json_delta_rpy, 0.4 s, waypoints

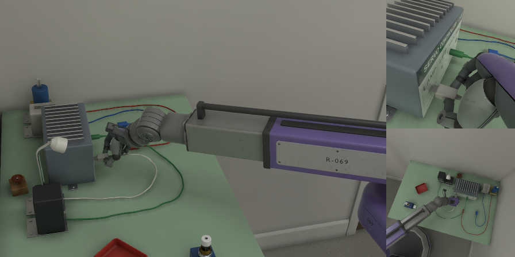R 642 -522 45, 48 -1 -88, -8 -100 -3, 0, tips 18 32 105, 18 62 105, 7 33 71, -8 29 64, -17 31 57. Base. Camera 831 655 961, -29 -77 -56, -95 32 5

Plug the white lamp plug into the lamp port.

{"arm": {"position": {"x": 6.5, "y": -0.4, "z": 0.2}, "thumb": {"thumb_x": 0.1, "thumb_y": 4.6, "thumb_z": -2.6}, "index": {"index_x": 1.0, "index_y": -6.3, "index_z": -3.3}, "middle": {"middle_x": 0.0, "middle_y": 0.1, "middle_z": 0.2}, "ring": {"ring_x": -0.3, "ring_y": -0.4, "ring_z": -0.7}, "little": {"little_x": 1.4, "little_y": 0.1, "little_z": 0.2}}}
